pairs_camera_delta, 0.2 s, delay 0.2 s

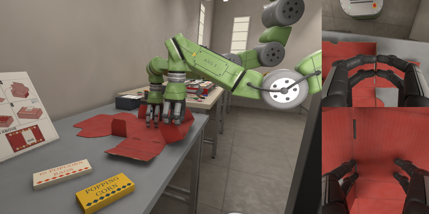R -28 68 857, -4 97 25, -20 24 -95, 84, tips 18 -50 147, 18 50 146, -18 51 147, -18 -50 146. L 47 61 630, -3 97 26, -33 23 -91, 0, tips 18 9 130, 18 -5 126, -18 -8 130, -18 9 131. Base. Camera 300, 2 -97 -25

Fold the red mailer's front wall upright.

R: position x=+8 y=+21 z=+5 rotation rx=+0.3 ry=+0.3 rz=-1.2 grip=+1 thumb thumb_x=+0 thumb_y=+2 thumb_z=+0 index index_x=+0 index_y=+3 index_z=+2 middle middle_x=+0 middle_y=-1 middle_z=+0 ring ring_x=+0 ring_y=+0 ring_z=+1 | L: position x=+38 y=-12 z=+47 rotation rx=+2.2 ry=-1.6 rz=+6.3 grip=+15 thumb thumb_x=+0 thumb_y=+10 thumb_z=+0 index index_x=+0 index_y=-11 index_z=+2 middle middle_x=+0 middle_y=-11 middle_z=+0 ring ring_x=+0 ring_y=+11 ring_z=+0 | base forward=+0 left=+0 turn_left=+0.0
